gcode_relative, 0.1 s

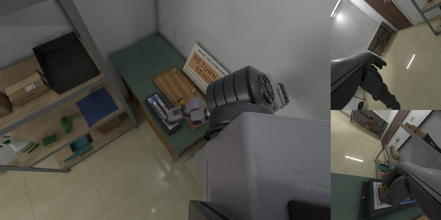R 157 -374 861, 4 1 -100, 98 19 4, 21, tips 15 28 124, 22 64 125, 5 64 126, -12 42 57, -27 39 52. L 276 281 933, -1 34 -94, -92 -37 -12, 96, tips 15 12 123, 26 -105 124, 5 -106 125, -16 -106 122, -40 -102 103. Base. Head -83 66. Camera 167 -59 1750, 5 -40 -91, -99 -12 0

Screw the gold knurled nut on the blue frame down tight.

T1 G91 G1 X0.2 Y-0.5 Z0.1 A0.0 B-0.4 C-4.4 S6.0
